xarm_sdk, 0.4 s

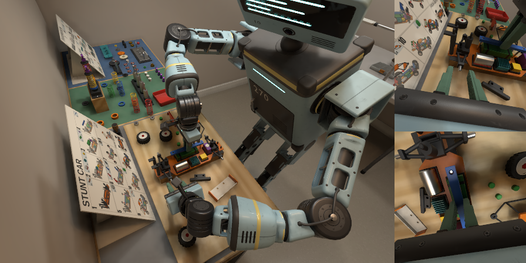R 476 -23 98, 1 0 -100, -1 -100 0, 15. L 589 101 88, 0 -85 -53, -100 0 -1, 30. Base. Camera 708 437 742, -35 -59 -73, -88 47 4
right.set_servo_cartesian([476.1, -23.2, 97.8, 180.0, -0.5, -0.4])
right.set_gripper_position(113)
left.set_servo_cartesian([588.7, 101.2, 87.8, -179.1, -57.9, -91.0])
left.set_gripper_position(233)
base.move(0.0, 0.0, 0.0)

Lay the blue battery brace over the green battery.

right.set_servo_cartesian([476.1, -23.2, 84.5, 180.0, -0.5, -0.4])
right.set_gripper_position(0)
left.set_servo_cartesian([588.6, 101.2, 88.0, -179.1, -57.9, -91.0])
base.move(0.1, 0.0, 0.0)
